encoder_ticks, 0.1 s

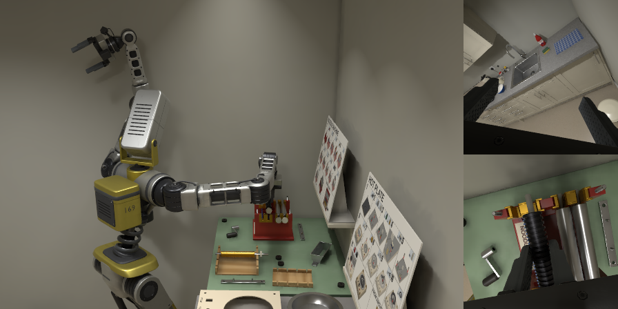R joints 95 46 -88 84 -85 81 -6, 545 -221 1006, 17 18 -97, 70 -71 -1, 23. L joints 151 -9 12 42 14 105 120, -21 277 1625, -78 47 -42, 59 31 -75, 110. Torso joints 406. Base. Camera -906 -1544 1806, 65 70 -29, 73 -68 -1
3124,2567,1050,3001,1078,2974,1980,23,3761,1947,2181,2521,2212,3238,3410,110,406,0,0,2048

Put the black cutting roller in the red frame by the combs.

3119,2567,1048,3002,1075,2970,1980,0,3761,1947,2181,2522,2212,3237,3410,110,406,0,0,2048
